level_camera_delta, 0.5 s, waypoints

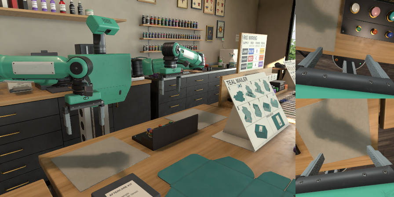R -225 258 662, 0 100 1, -77 0 -64, 110. L 113 207 1010, 0 100 0, -77 0 -64, 110. Base. Camera 1250, 0 24 97, 100 2 0

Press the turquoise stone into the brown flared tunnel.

done
